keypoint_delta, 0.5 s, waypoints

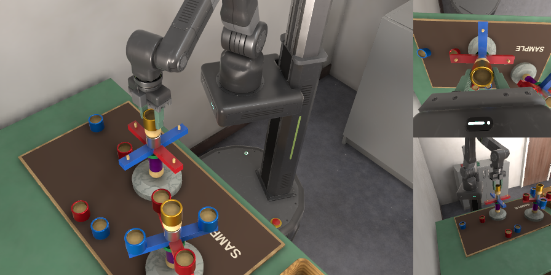R -125 872 892, 0 100 0, 73 0 -68, 47. Base. Camera 1147, 2 73 69, 100 -2 0

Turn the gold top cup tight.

R500501500529499507474499493 B500500500
